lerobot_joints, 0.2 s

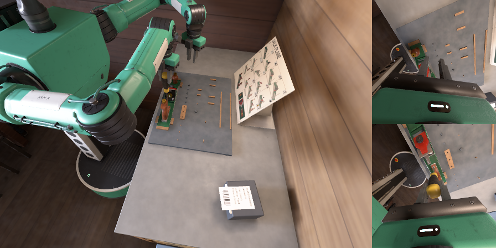R joints 102 4 -85 99 -77 94 12, 444 116 221, 0 0 -100, 100 -9 0, 28. L joints 112 66 -102 116 101 -93 -61, 497 342 194, 0 0 -100, 94 -35 0, 27. Torso joints 614. Base. Camera 694 -435 716, -15 57 -81, 95 31 4
{"right_j1.pos": 102.4, "right_j2.pos": 3.6, "right_j3.pos": -84.9, "right_j4.pos": 98.9, "right_j5.pos": -76.9, "right_j6.pos": 93.7, "right_j7.pos": 11.5, "right_grip.pos": 26, "left_j1.pos": 112.5, "left_j2.pos": 66.1, "left_j3.pos": -102.3, "left_j4.pos": 116.4, "left_j5.pos": 101.2, "left_j6.pos": -93.3, "left_j7.pos": -60.9, "left_grip.pos": 24, "t1.pos": 613.8, "forward.pos": 0.0, "left.pos": 0.0, "turn_left.pos": 0.0}

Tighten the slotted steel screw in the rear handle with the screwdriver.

{"right_j1.pos": 102.8, "right_j2.pos": 3.6, "right_j3.pos": -85.2, "right_j4.pos": 99.4, "right_j5.pos": -77.0, "right_j6.pos": 93.2, "right_j7.pos": 16.1, "right_grip.pos": 0, "left_j1.pos": 112.4, "left_j2.pos": 66.1, "left_j3.pos": -102.4, "left_j4.pos": 116.4, "left_j5.pos": 101.2, "left_j6.pos": -93.3, "left_j7.pos": -60.9, "left_grip.pos": 24, "t1.pos": 613.8, "forward.pos": 0.1, "left.pos": 0.0, "turn_left.pos": 0.0}
